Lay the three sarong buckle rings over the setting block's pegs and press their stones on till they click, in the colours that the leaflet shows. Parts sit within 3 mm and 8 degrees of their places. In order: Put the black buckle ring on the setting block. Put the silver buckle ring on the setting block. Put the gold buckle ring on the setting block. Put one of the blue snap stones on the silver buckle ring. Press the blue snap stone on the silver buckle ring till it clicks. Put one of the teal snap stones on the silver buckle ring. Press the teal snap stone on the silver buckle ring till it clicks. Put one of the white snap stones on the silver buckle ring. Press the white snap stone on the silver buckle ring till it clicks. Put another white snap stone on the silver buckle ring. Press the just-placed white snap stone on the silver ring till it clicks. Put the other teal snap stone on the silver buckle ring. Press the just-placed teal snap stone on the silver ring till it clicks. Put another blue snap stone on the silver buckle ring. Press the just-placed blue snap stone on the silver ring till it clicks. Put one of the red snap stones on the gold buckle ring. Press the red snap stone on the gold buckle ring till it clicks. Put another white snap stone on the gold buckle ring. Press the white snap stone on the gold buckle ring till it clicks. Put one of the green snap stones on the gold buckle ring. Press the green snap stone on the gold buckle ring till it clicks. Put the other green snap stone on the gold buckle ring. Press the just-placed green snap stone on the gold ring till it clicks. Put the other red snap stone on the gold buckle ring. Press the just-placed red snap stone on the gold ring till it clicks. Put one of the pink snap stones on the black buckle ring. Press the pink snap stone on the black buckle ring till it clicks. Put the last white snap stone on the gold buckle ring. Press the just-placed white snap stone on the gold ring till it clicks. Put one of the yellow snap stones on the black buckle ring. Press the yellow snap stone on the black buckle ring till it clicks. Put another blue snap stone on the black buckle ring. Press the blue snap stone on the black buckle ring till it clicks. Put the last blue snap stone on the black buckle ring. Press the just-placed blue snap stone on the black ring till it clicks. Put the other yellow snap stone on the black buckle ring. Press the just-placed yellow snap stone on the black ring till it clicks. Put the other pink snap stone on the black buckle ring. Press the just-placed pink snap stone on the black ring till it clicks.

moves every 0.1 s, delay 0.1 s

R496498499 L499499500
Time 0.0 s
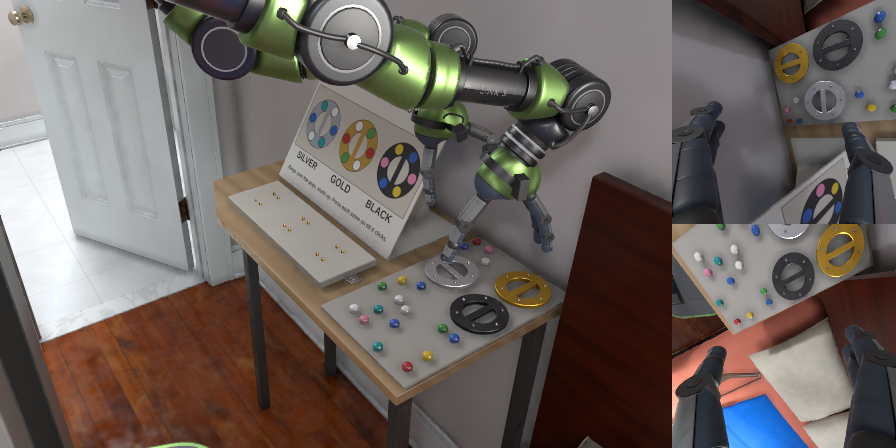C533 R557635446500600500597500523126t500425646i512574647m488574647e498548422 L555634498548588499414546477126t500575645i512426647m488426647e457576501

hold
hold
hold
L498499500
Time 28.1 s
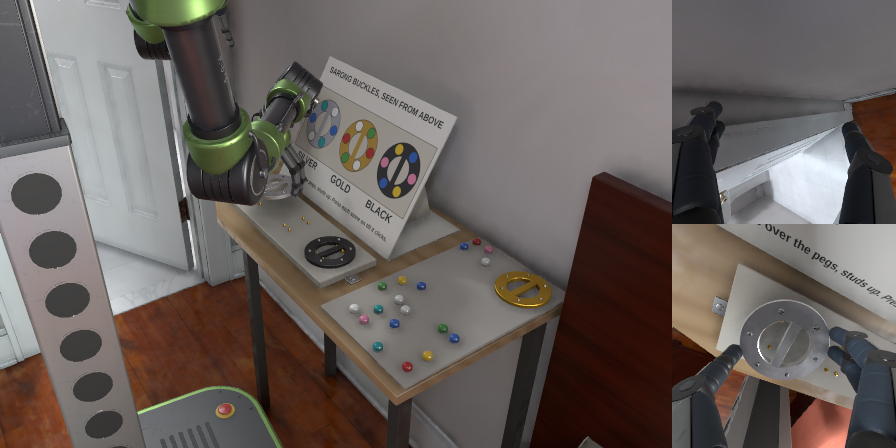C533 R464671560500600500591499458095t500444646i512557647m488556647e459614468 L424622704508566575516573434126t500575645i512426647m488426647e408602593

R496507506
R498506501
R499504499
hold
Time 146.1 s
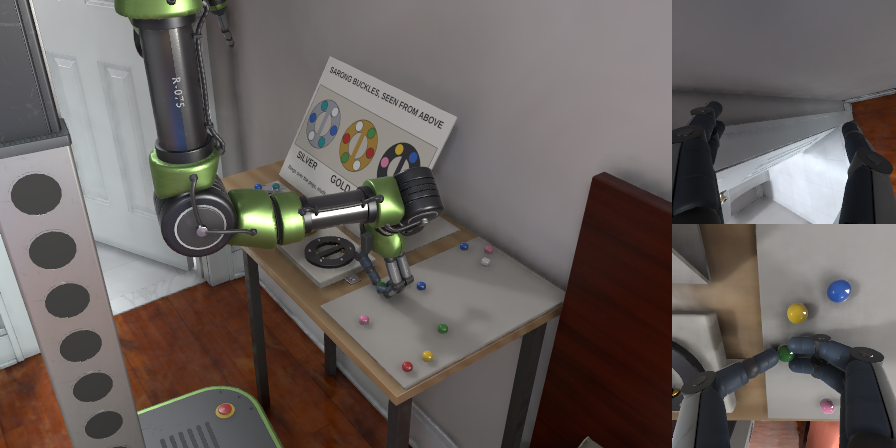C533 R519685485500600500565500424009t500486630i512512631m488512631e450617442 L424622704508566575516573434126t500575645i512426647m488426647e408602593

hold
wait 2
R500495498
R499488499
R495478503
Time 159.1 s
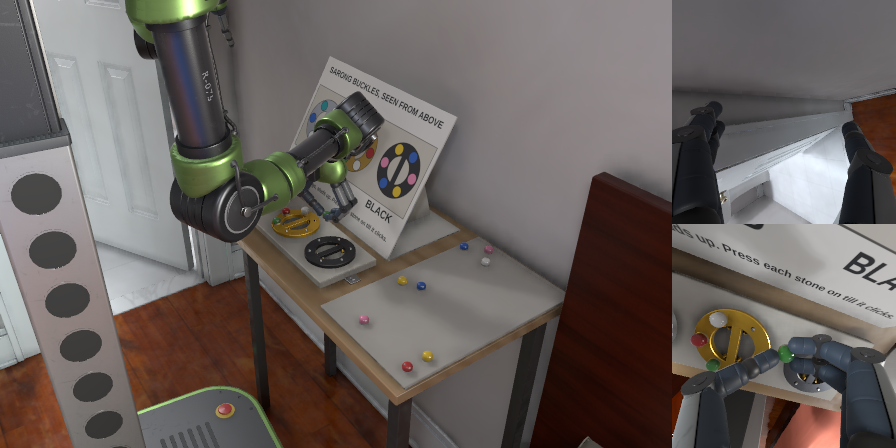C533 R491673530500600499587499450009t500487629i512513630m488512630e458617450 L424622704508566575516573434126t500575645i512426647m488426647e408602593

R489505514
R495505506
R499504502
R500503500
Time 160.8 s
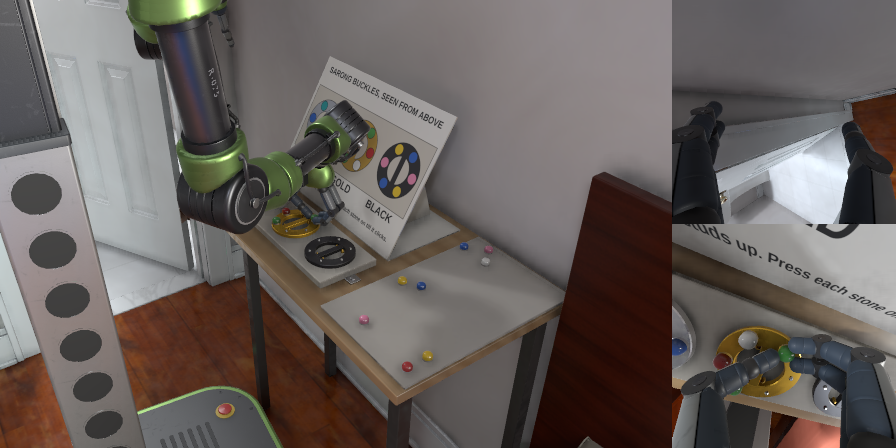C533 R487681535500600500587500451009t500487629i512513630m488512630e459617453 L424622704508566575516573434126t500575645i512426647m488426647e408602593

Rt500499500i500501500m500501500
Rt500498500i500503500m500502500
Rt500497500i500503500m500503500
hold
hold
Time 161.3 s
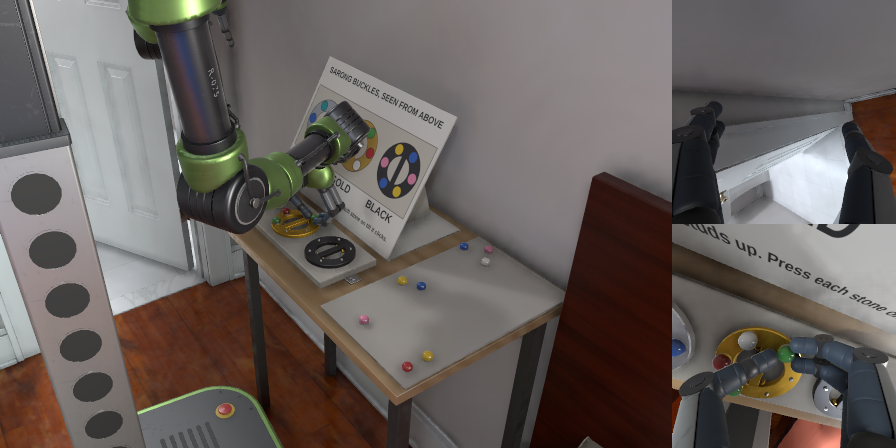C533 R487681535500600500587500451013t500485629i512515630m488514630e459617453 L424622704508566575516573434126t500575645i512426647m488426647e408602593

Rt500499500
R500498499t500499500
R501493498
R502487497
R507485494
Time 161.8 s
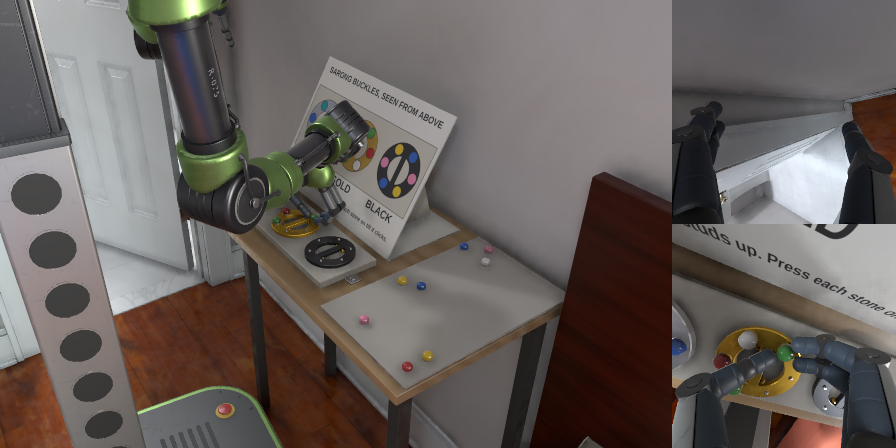C533 R488679535500600500587500451015t500483629i512516630m488515631e459617452 L424622704508566575516573434126t500575645i512426647m488426647e408602593

R511488492
R510494492
R507499495
R503505497
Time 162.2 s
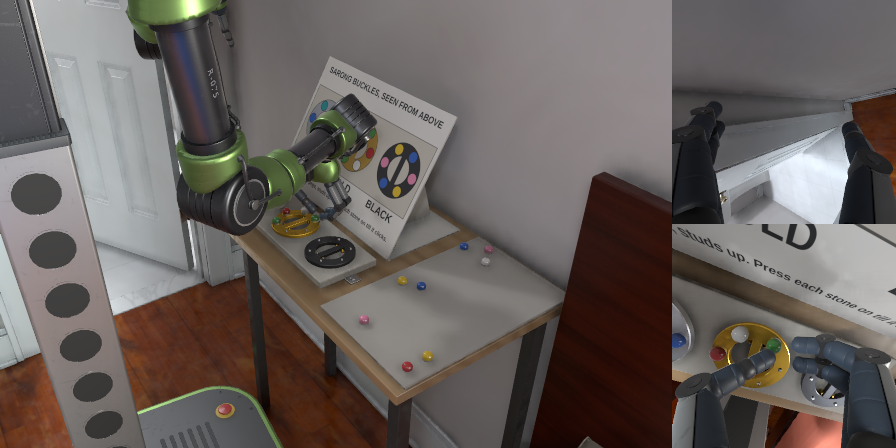C533 R491677533500600500587500451015t500483629i512516630m488515631e459617452 L424622704508566575516573434126t500575645i512426647m488426647e408602593

R501509498
R500512499
R500514499
R500513498t500498502
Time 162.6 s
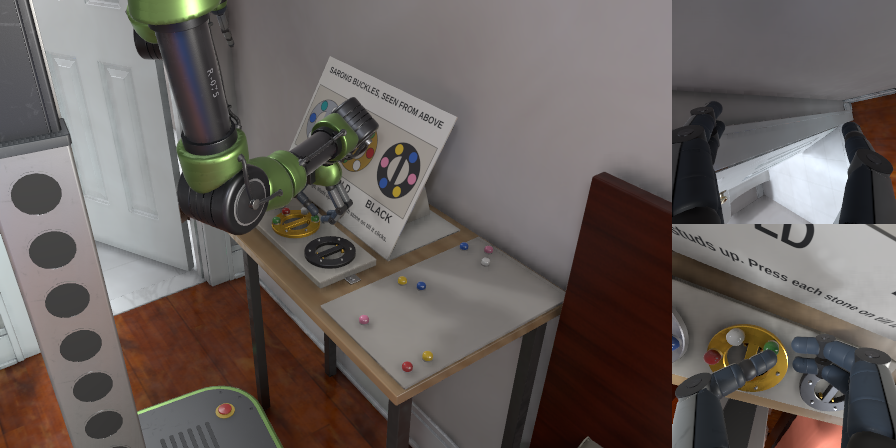C533 R491679533500600500587501451012t500486626i512516630m488515631e459616452 L424622704509566575516573434126t500575645i512426647m488426647e408602593

Rt500496504
Rt500494506
Rt500493507
Rt500492508
R500509497t500491509
R500506497t500486509i500503500m500504500
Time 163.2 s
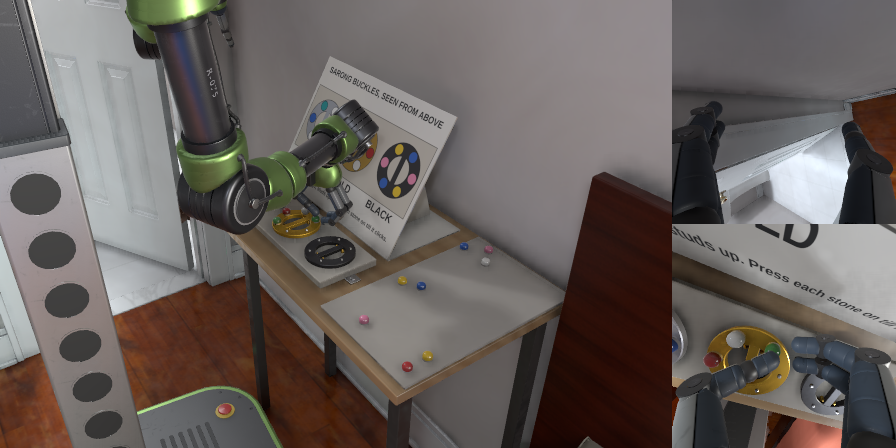C533 R491679534499600501587501451011t500487625i512516630m488515631e459617453 L424622704509566575516573434126t500575645i512426647m488426647e408602593

R500501497t500485510
R501495494499501499500t500483510m500503500
R502489490499503499500t500483509
R505487479499507499500
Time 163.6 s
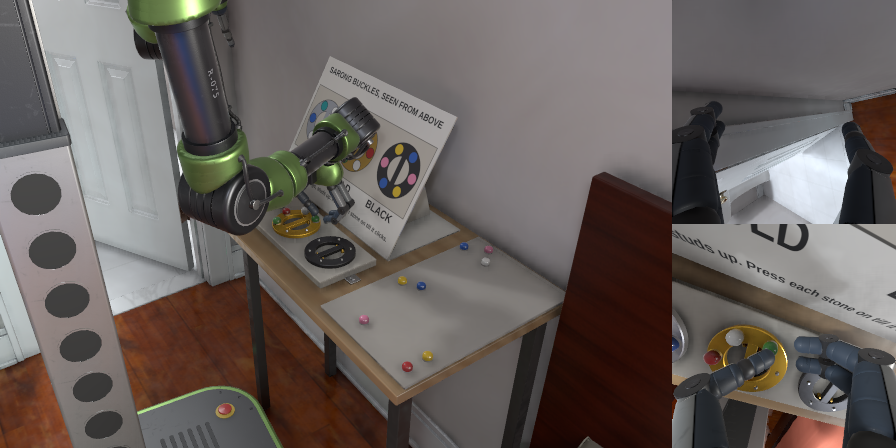C533 R492677533500600500587501450026t500476633i512519630m488519631e459617452 L424622704508566575516573434126t500575645i512426647m488426647e408602593

R510486465500511500500t500496501
R515488452500516500500t500507496
R519492442500519500500t500509495
R521496437500521500500t500508496
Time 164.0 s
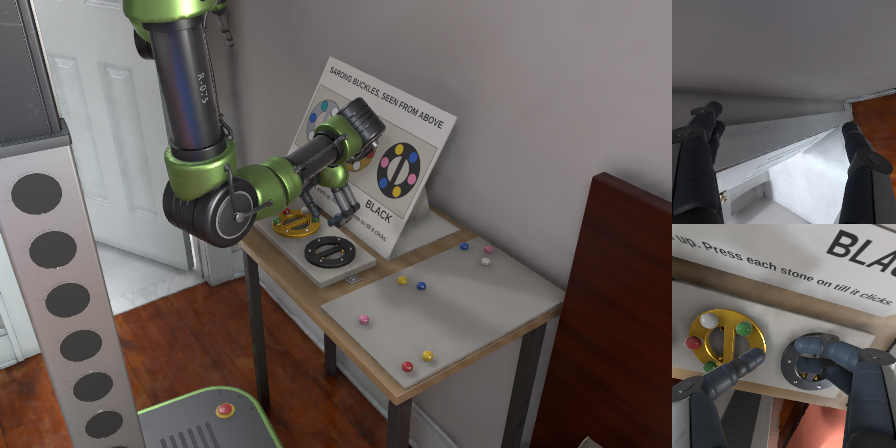C533 R496673520500600500578501437026t500476632i512519630m488519631e453617443 L424622704509566575516573434126t500575645i512426647m488426647e408602593

R523499434500522500500
R523500434499522499500t500502499
R523500434499522499500
R522500434499522499500
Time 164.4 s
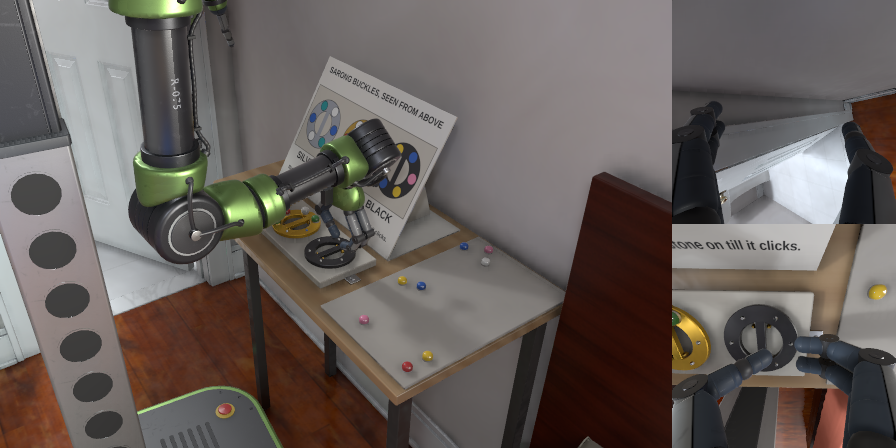C533 R505673496500600501557501418022t500480630i512519630m488519631e443616436 L424622704509566575516573434126t500575645i512426647m488426647e408602593

R522500433499522500500
R523500433499522500500
R523500434499522500500
R523500434499522499500
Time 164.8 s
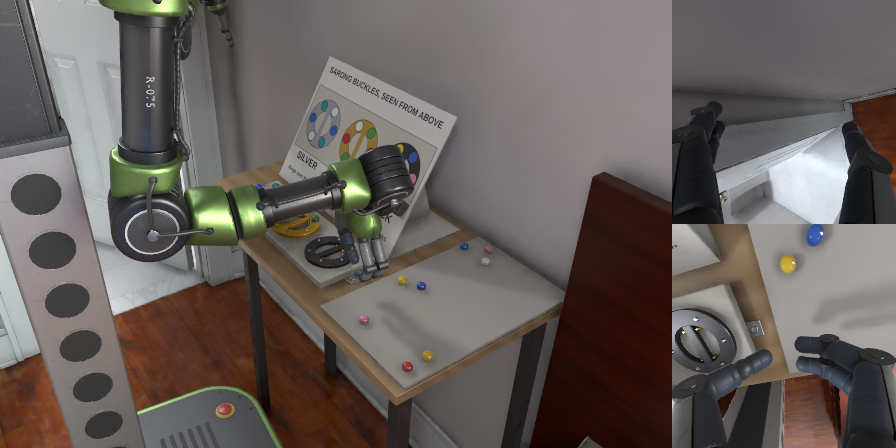C533 R511673477499600501538501408022t500480630i512519630m488519631e435615438 L424622704509566575516573434126t500575645i512426647m488426647e408602593

R523500434499522499500
R523501433499522499500
R523501433499522500500
R523502436499520500500
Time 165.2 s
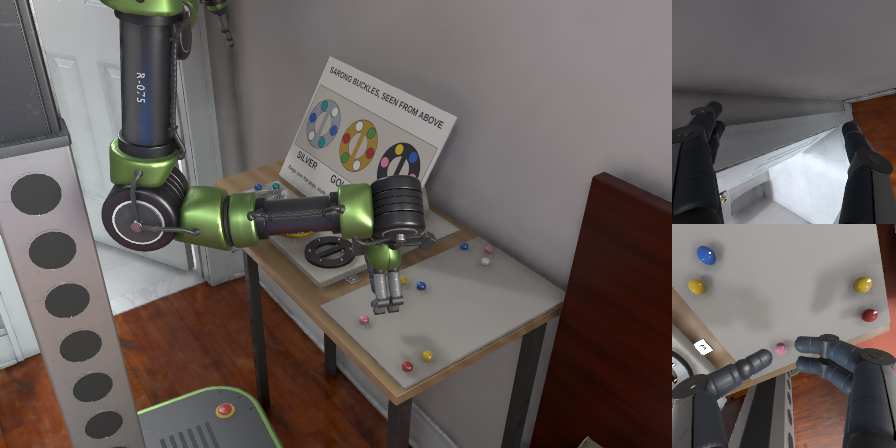C533 R519673456500600501514501401022t500480630i512519630m488519631e435616444 L424622704509566575516573434126t500575645i512426647m488426647e408602593

R522504440499514500500
R518509449498508500500
R514514459
R510516472
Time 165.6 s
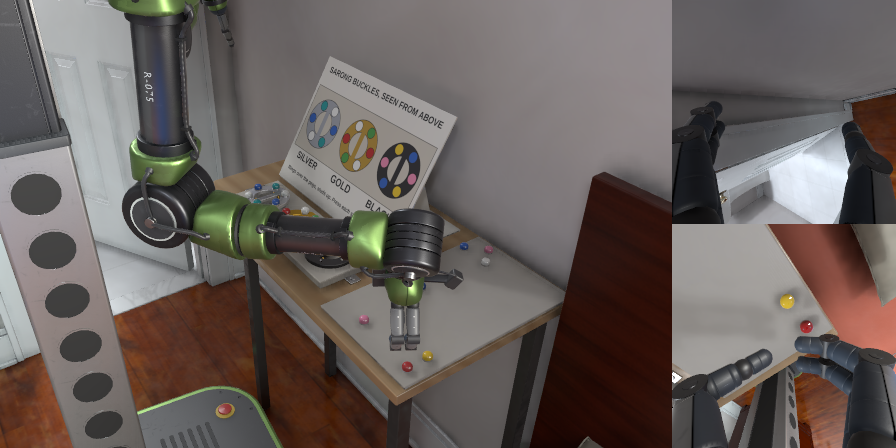C533 R525675439500600501501501400022t500480630i512519630m488519631e443617446 L424622704508566575516573434126t500575645i512426647m488426647e408602593

R505515485
R502511493
R500507498
R500504499
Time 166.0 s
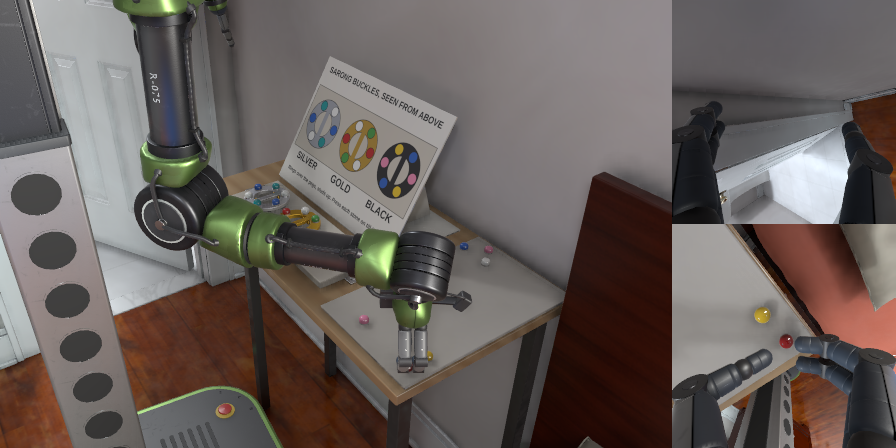C533 R526680435500600500501500400022t500480630i512519630m488519631e445617446 L424622704508566575516573434126t500575645i512426647m488426647e408602593

R500502499
hold
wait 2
R499504499
R499509499
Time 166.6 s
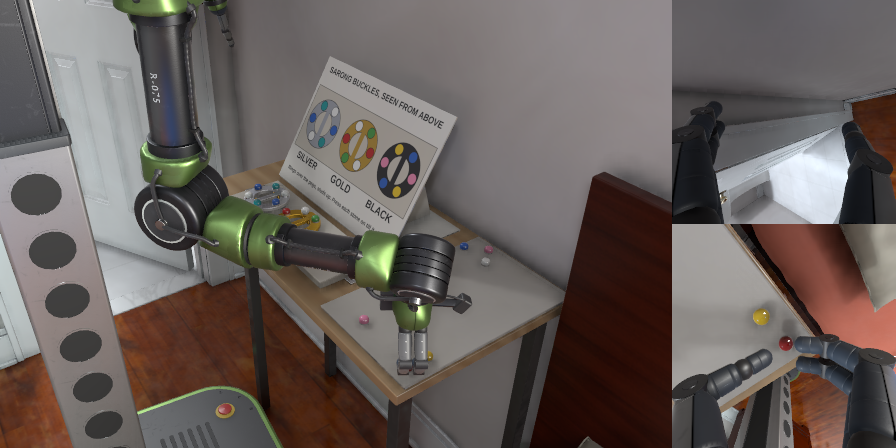C533 R526680435500600500501500400022t500480630i512519630m488519631e446617445 L424622704508566575516573434126t500575645i512426647m488426647e408602593

R499513499
R500513498t500505500i500496500m500496500
R500511498i500495500m500495500
R500508499t500505500m500495500
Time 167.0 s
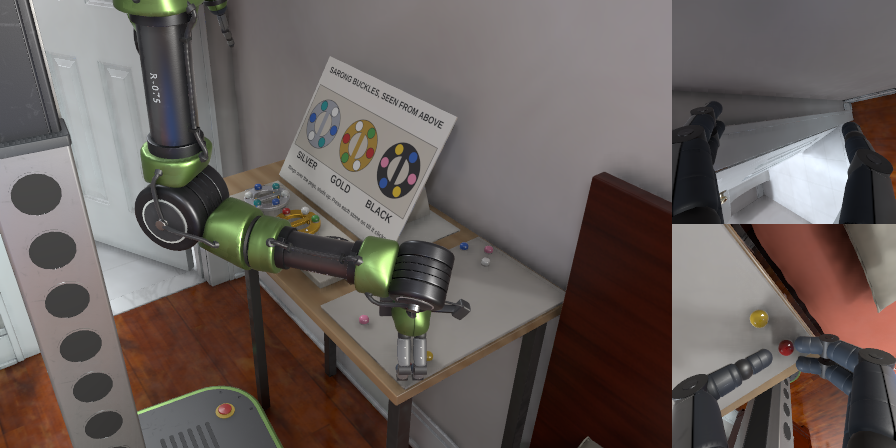C533 R526684435500600500501500400018t500482630i512517630m488517631e446617445 L424622704508566575516573434126t500575645i512426647m488426647e408602593

Rt500506500i500495500m500495500
R500502499t500505500i500495500m500495500
Rt500505500i500495500m500495500
Rt500501499i500499499m500499499
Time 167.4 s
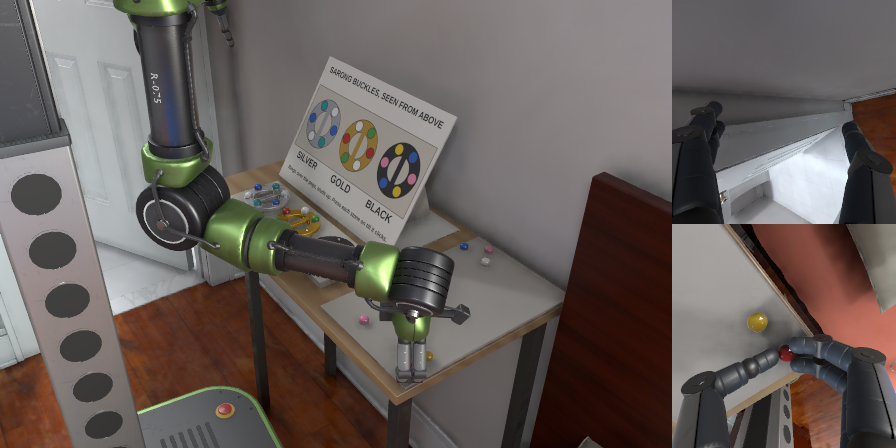C533 R526685435500600500501500400009t500487630i512513631m488512631e446617445 L424622704508566575516573434126t500575645i512426647m488426647e408602593

Rt500503498
Ri500499498m500499498
hold
Rt500502499
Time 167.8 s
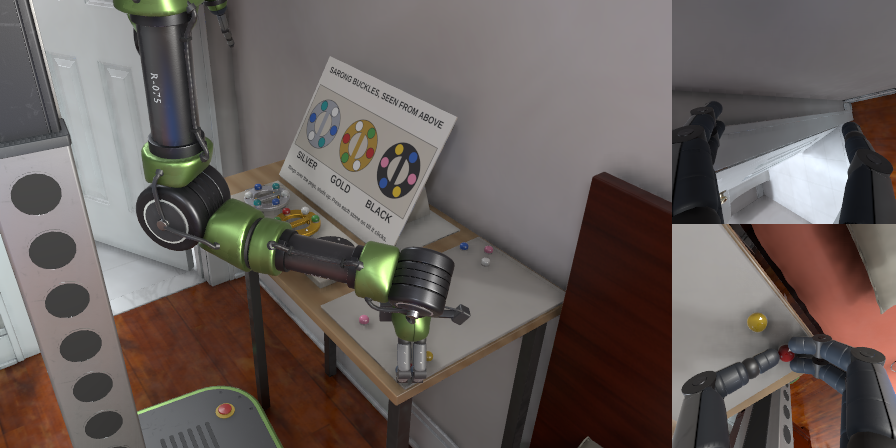C533 R526685435500600500501500400009t500487629i512513630m488513630e446617445 L424622704508566575516573434126t500575645i512426647m488426647e408602593

R499498499
R499492499
R498482503
R495473510501498500500
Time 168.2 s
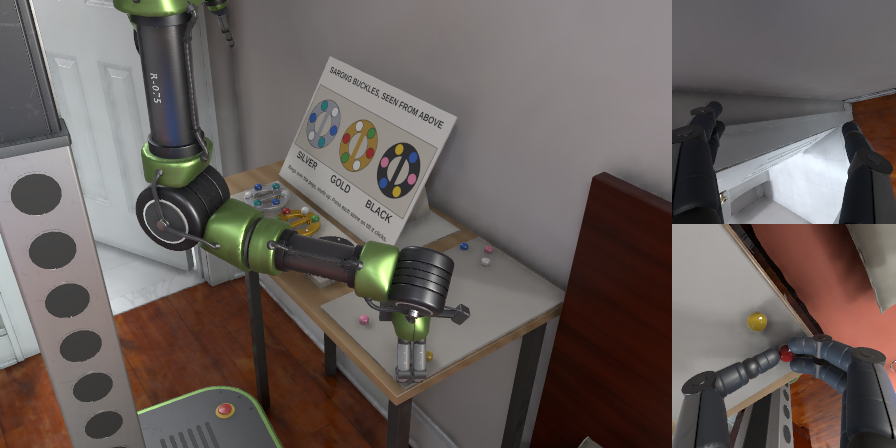C533 R526684435500600500501500400009t500487629i512513630m488513630e446617445 L424622704508566575516573434126t500575645i512426647m488426647e408602593

R488470523501494500500
R481473538501489500500
R475480551500486500500
R471488559500484500500
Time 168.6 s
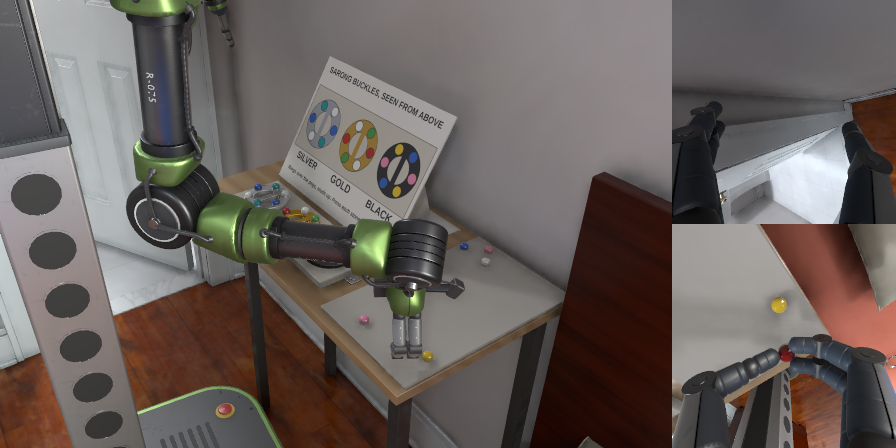C533 R522675443500600500508500400009t500487629i512513630m488513630e439616446 L424622704508566575516573434126t500575645i512426647m488426647e408602593

R470494563500483500500
R469498564501482500500
R469500564501482500500
R469500564502482500500
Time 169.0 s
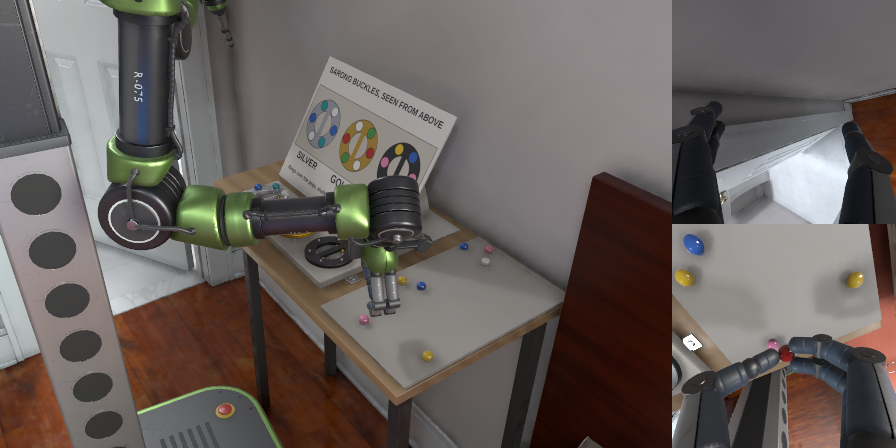C533 R511673467500600499530499405009t500487629i512513630m488513630e431615440 L424622704508566575516573434126t500575645i512426647m488426647e408602593

R469500564502483500500
R469500564502483500500
R469500565501483501500
R469500565501482501500
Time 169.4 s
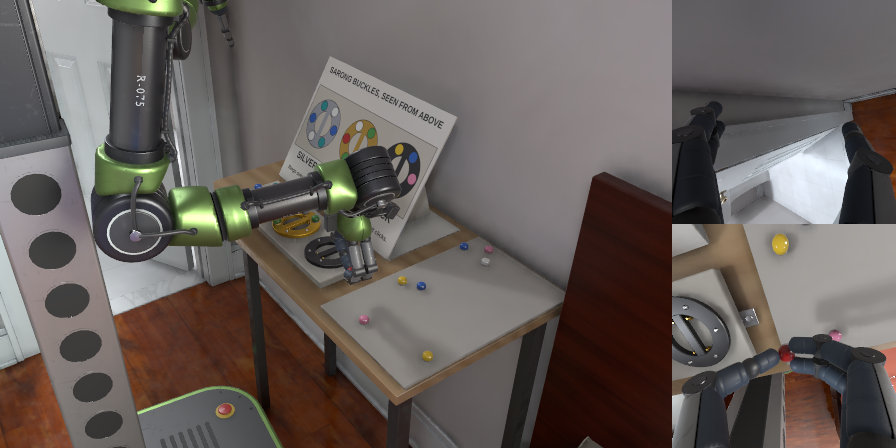C533 R503673485501600499546499411009t500487629i512513630m488513630e433615432 L424622704508566575516573434126t500575645i512426647m488426647e408602593

R469500565501482501500
R469500565502482500500
R470500562502484500500
R472500558502488501500
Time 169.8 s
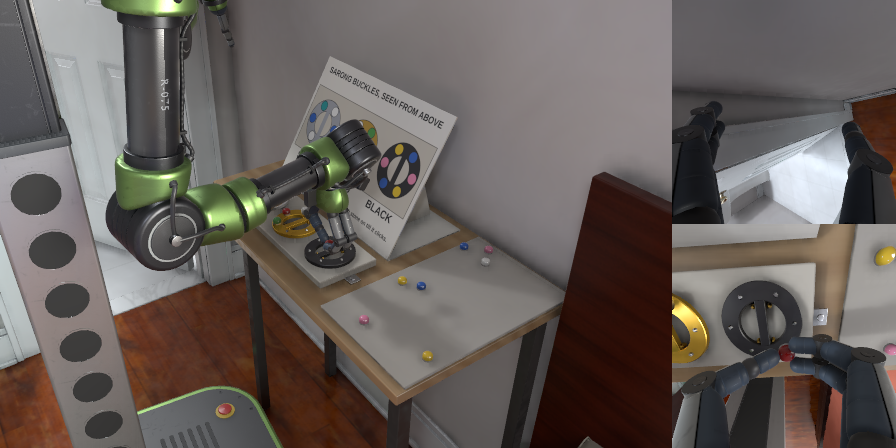C533 R493673506501600499563499422009t500487629i512513630m488513630e444616433 L424622704508566575516573434126t500575645i512426647m488426647e408602593

R476501550501492501500
R481501541
R487503529
R492505517
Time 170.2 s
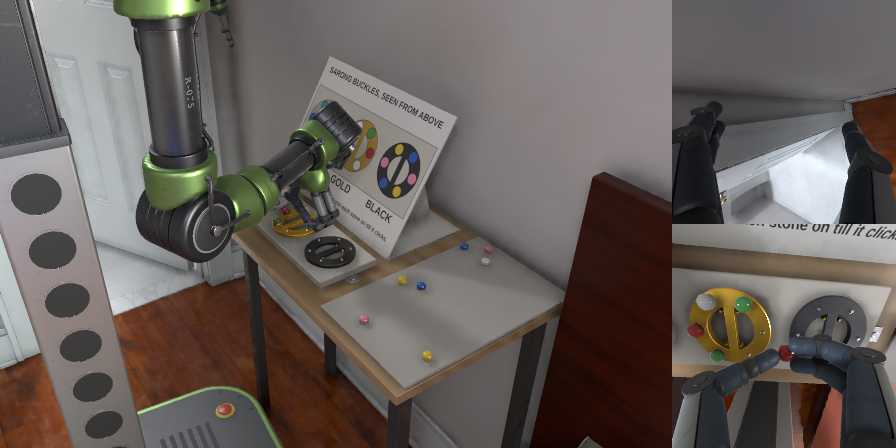C533 R485673523500600499570499428009t500487629i512513630m488513630e450617438 L424622704508566575516573434126t500575645i512426647m488426647e408602593

R496506507
R498505502
hold
R500502500501500500500
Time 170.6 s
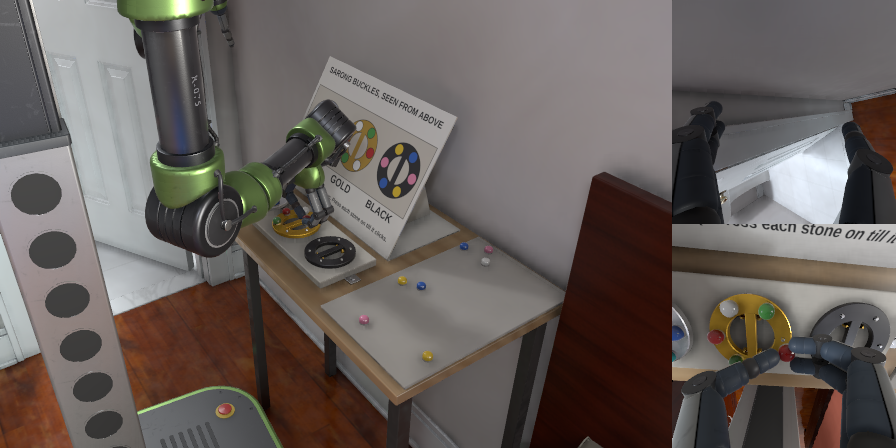C533 R483675526500600500570500428009t500487629i512513630m488513630e451617439 L424622704508566575516573434126t500575645i512426647m488426647e408602593

hold
hold
hold
hold
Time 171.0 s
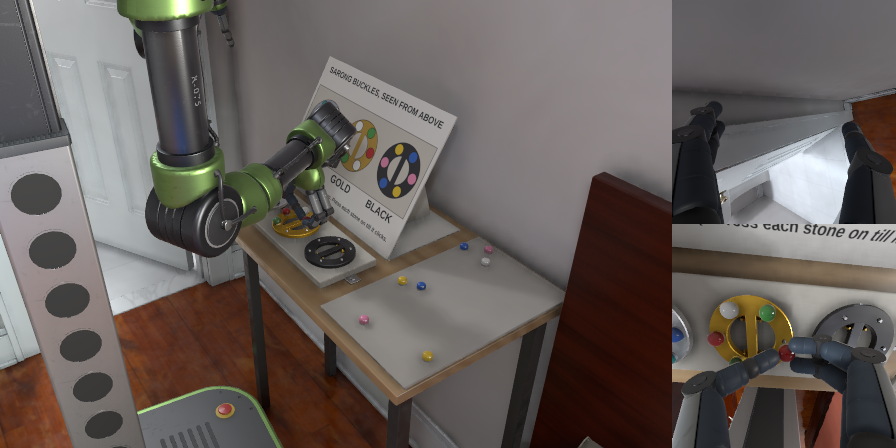C533 R484676526500600500570500428009t500487629i512513630m488513630e451617439 L424622704508566575516573434126t500575645i512426647m488426647e408602593

R499504500
R498509501
R498511501
R498511500
R499509500
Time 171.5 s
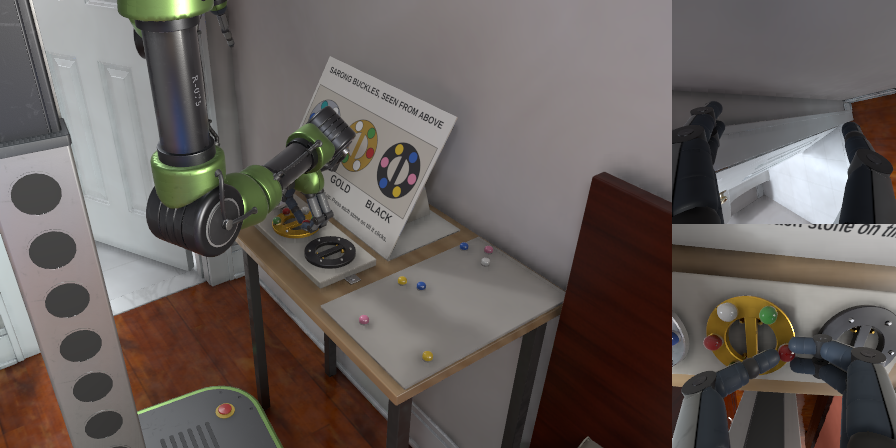C533 R483679527500600500570500428009t500487629i512513630m488513630e451617440 L424622704508566575516573434126t500575645i512426647m488426647e408602593

R499507500
hold
hold
Rt500501500i500499500m500499500
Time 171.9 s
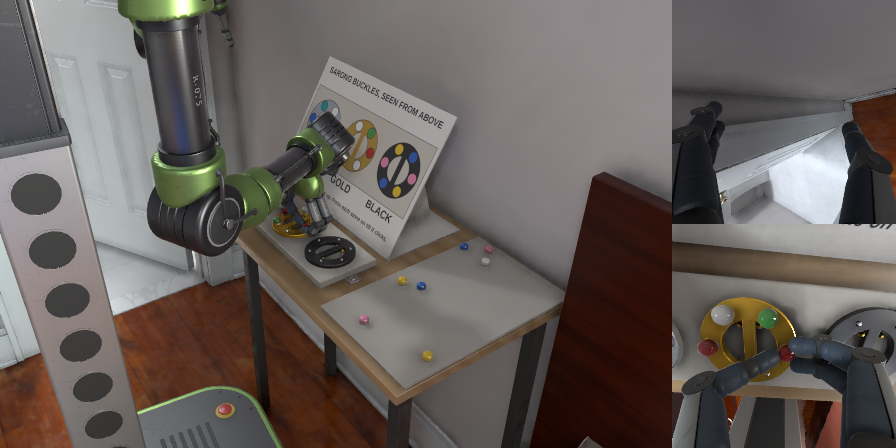C533 R483681527500600500570500428009t500487629i512513630m488513630e451617440 L424622704508566575516573434126t500575645i512426647m488426647e408602593

Rt500499500i500501500m500501500
Rt500498500i500502500m500502500
R500501499t500497500i500503500m500503500
hold
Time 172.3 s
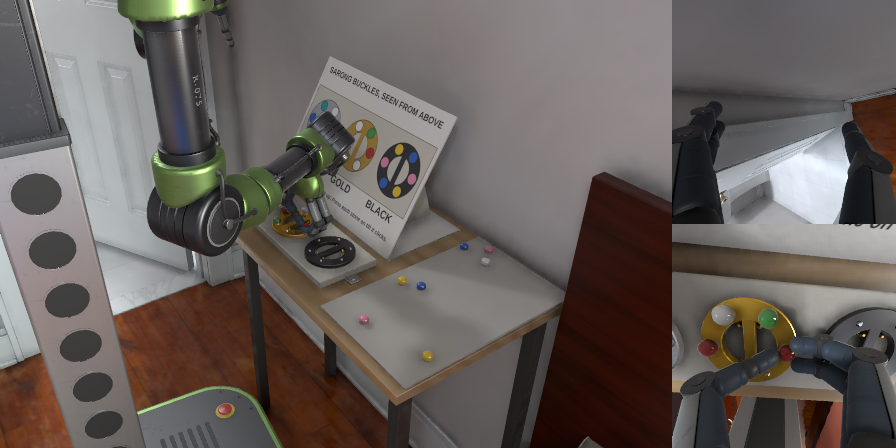C533 R483681527500600500570500428012t500485630i512515630m488514630e451617440 L424622704508566575516573434126t500575645i512426647m488426647e408602593

Rt500498500i500501500
hold
R499498499
R500493498
R501487497
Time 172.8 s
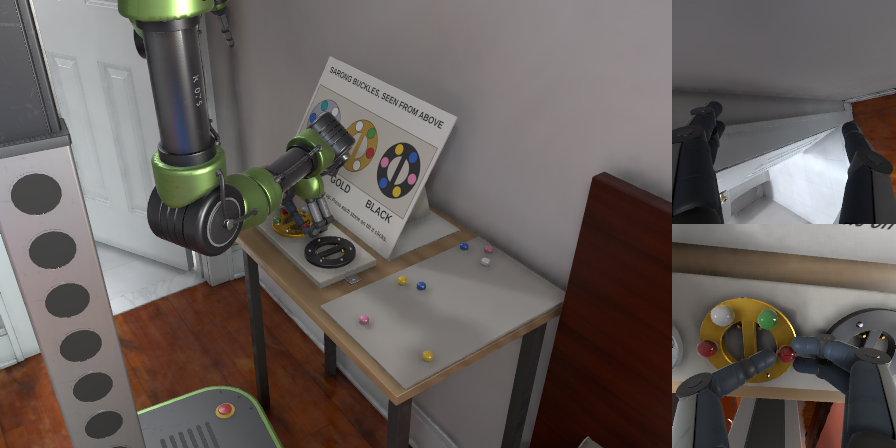C533 R483680527500600500570500428015t500483630i512516631m488516630e451617440 L424622704508566575516573434126t500575645i512426647m488426647e408602593

R506485492
R509488489
R509494489
R506499492
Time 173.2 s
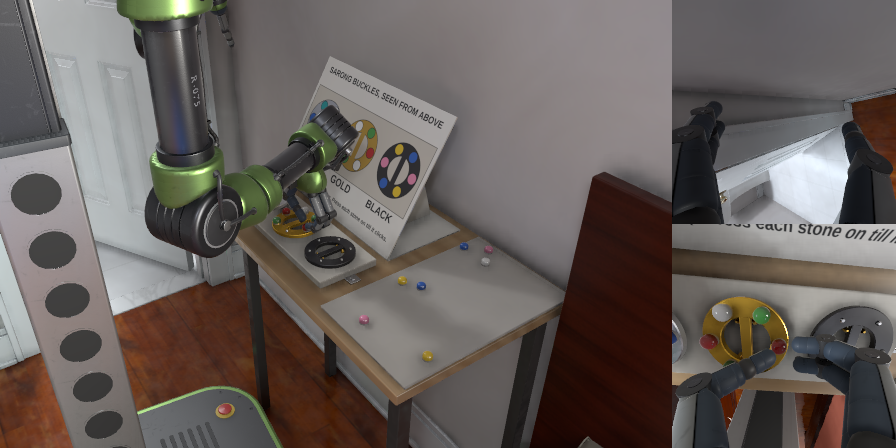C533 R485677524500600500570500428015t500483630i512516631m488516630e451617439 L424622704508566575516573434126t500575645i512426647m488426647e408602593

R503505496
R501509498
R500512499
R500514499
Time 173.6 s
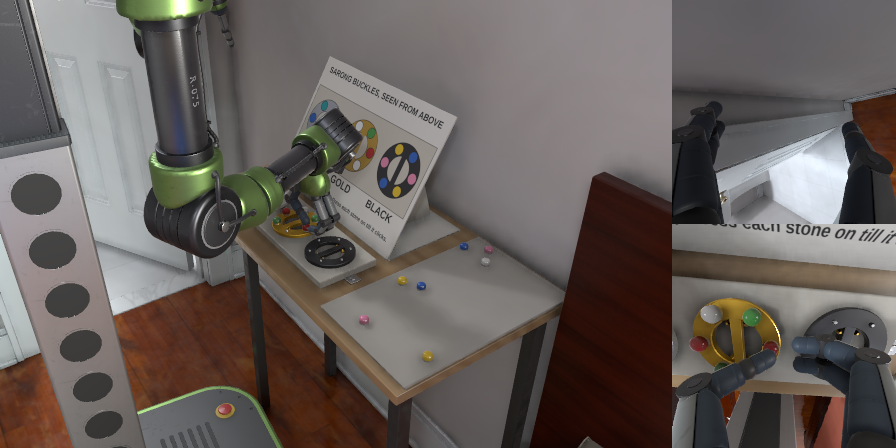C533 R486678524500600501570501428014t500485628i512516631m488516630e451617439 L424622704508566575516573434126t500575645i512426647m488426647e408602593

R500513498t500498502
Rt500496503
Rt500494505
Rt500493507
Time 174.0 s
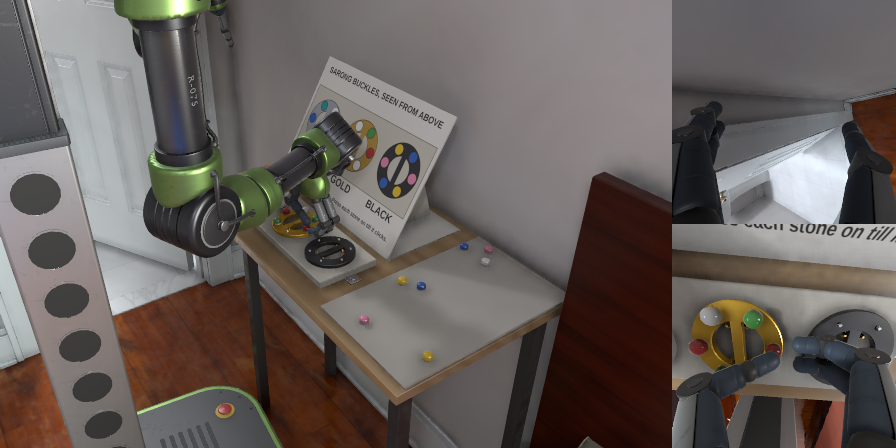C533 R486679524500600501570501428012t500487625i512516631m488516630e451617439 L424622704509566575516573434126t500575645i512426647m488426647e408602593

Rt500492508
Rt500491509
R500508497t500484509i500506500m500506500
R500502497t500472508i500514500m500514500
R501495496t500457514i500522509m500522509
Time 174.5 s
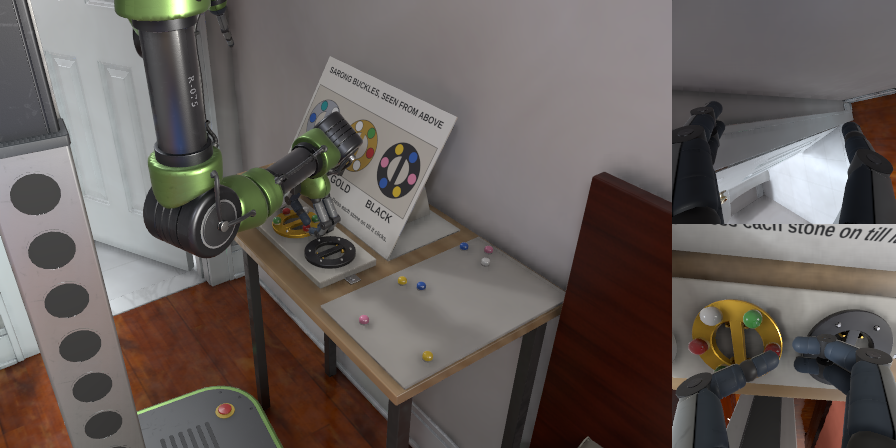C533 R487679524500600501570501428020t500484626i512521631m488521631e451617439 L424622704509566575516573434126t500575645i512426647m488426647e408602593

R504485494499502499500t500452518i500522516m500522516
R512474490500505497500t500480512
R526471480502510495500t500502506i500508507m500508507
R540477469503515493500t500513502i500502502
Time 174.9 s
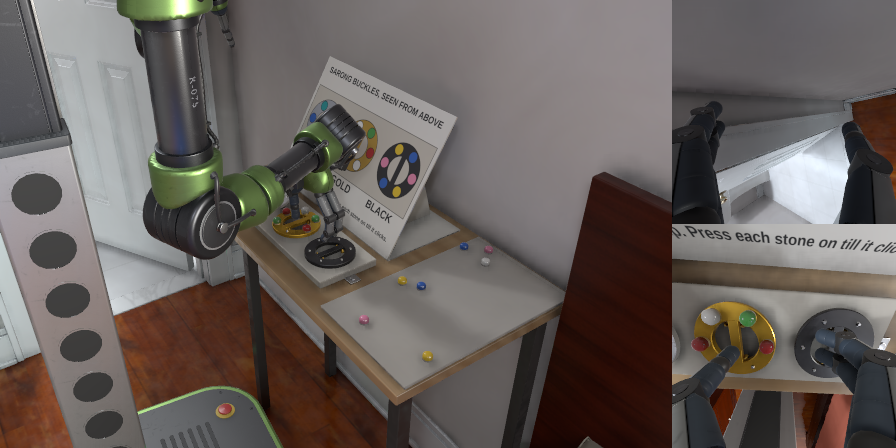C533 R490673521502600501566500425081t500445645i512543646m488543646e449617438 L424622704508566575516573434126t500575645i512426647m488426647e408602593

R551486462504519492500
R557492459503521491500
R559497458503522490500
R560499458502522489500
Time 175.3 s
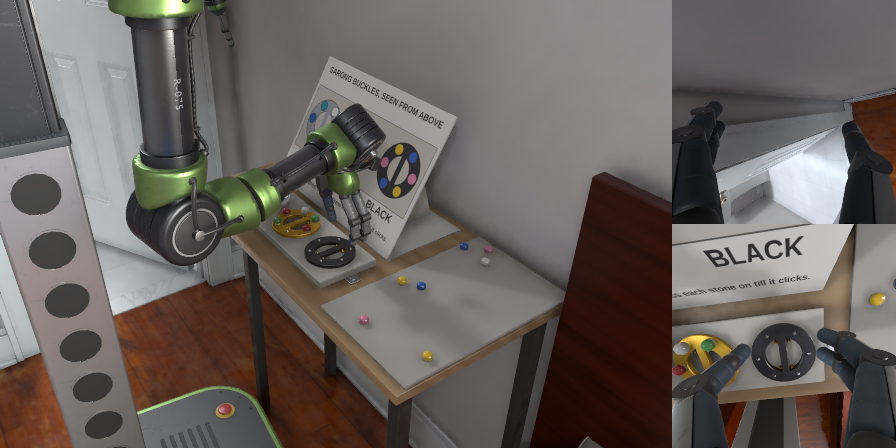C533 R508669509511599504548498412073t500454645i512544646m488544646e444617435 L424622704508566575516573434126t500575645i512426647m488426647e408602593

R559500457501522489500
R560500458500522488500
R562500461500522488500
R565500467499523488500
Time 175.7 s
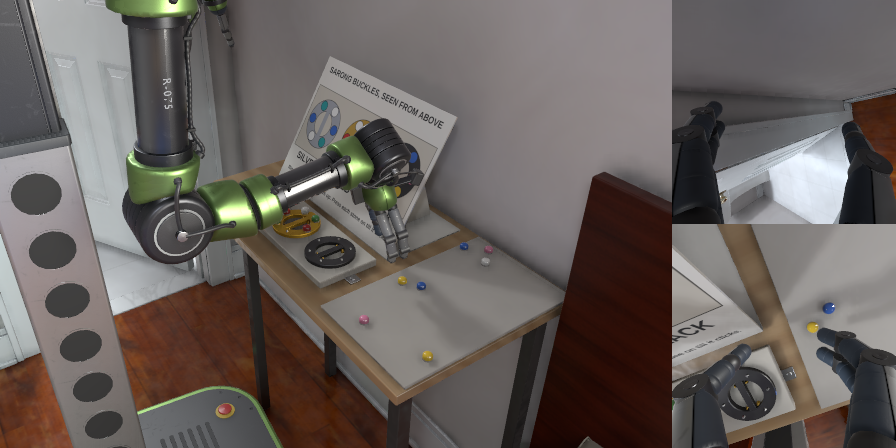C533 R528669496524597501524495403072t500454645i512544646m488544646e443617437 L424622704509566575516573434126t500575645i512426647m488426647e408602593

R568500478499523489500
R570500490498523489500
R570500506498523489500
R567500519497522489500
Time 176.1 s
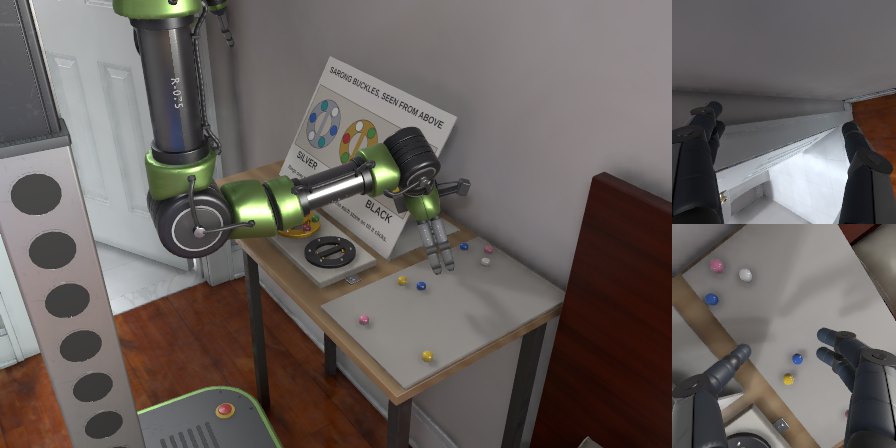C533 R550669491534594492498492400072t500454645i512544646m488544646e452617442 L424622704508566575516573434126t500575645i512426647m488426647e408602593

R561500528498518491500
R554501531498513493500
R544504527
R534506522
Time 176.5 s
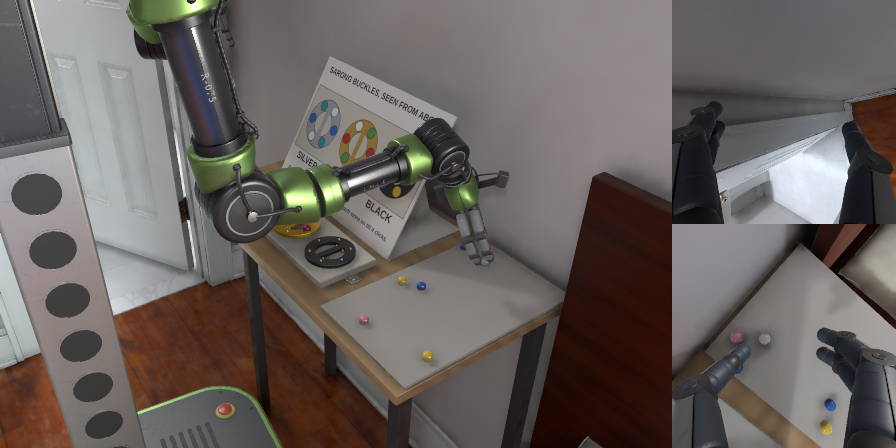C533 R569670500539591483480490403072t500454645i512544646m488544646e468616451 L424622704508566575516573434126t500575645i512426647m488426647e408602593

R521509513
R510509507
R503508502
R501505500501500499500
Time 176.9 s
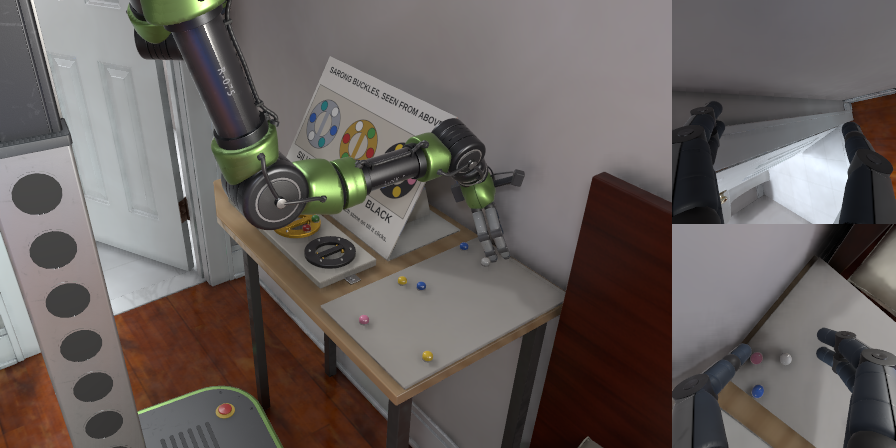C533 R575673503539590483479490403072t500454645i512544646m488544646e473614454 L424622704508566575516573434126t500575645i512426647m488426647e408602593

hold
hold
hold
R499500499
R499506499
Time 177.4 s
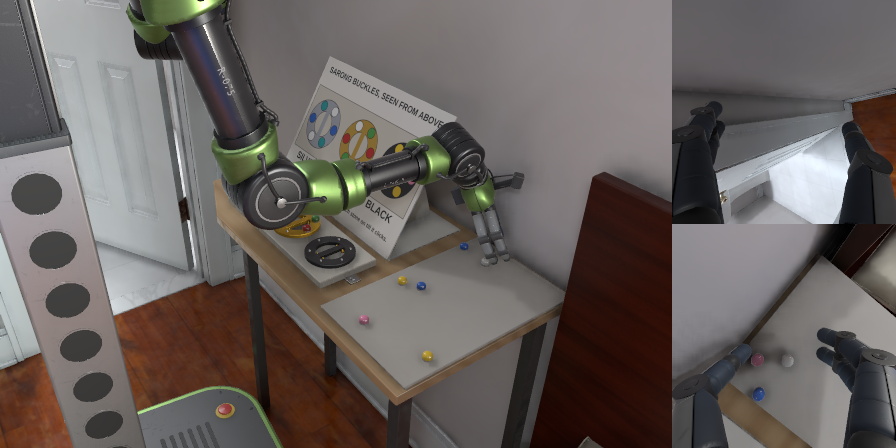C533 R575674504540590483479491403072t500454645i512544646m488544646e473614454 L424622704508566575516573434126t500575645i512426647m488426647e408602593

R499511500
R499515500
R499514499
R499511499
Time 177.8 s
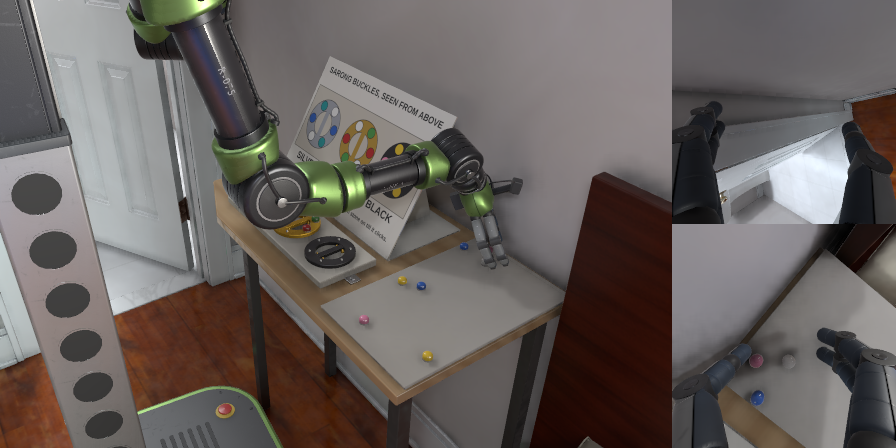C533 R575678504540590483479491403072t500454645i512544646m488544646e474614454 L424622704508566575516573434126t500575645i512426647m488426647e408602593

R497507498
R494503497
R490501496
R488499496
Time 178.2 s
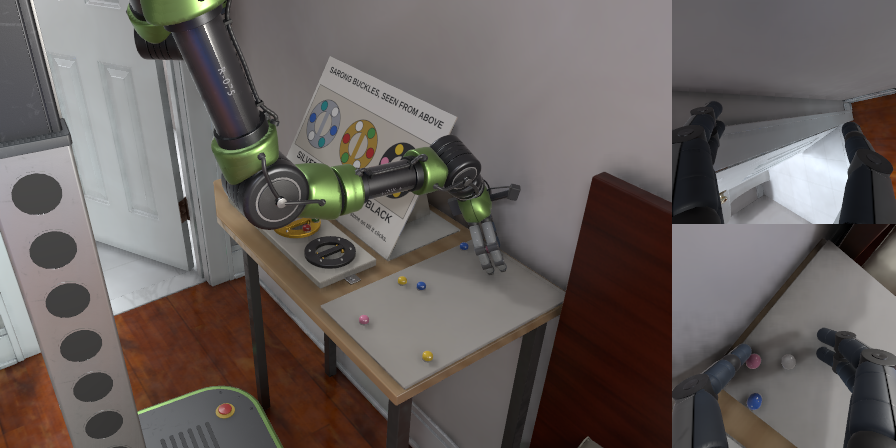C533 R573680503540590483479491403072t500454645i512544646m488544646e472615454 L424622704508566575516573434126t500575645i512426647m488426647e408602593

R487499496
R486500495
R486500495
R486500495
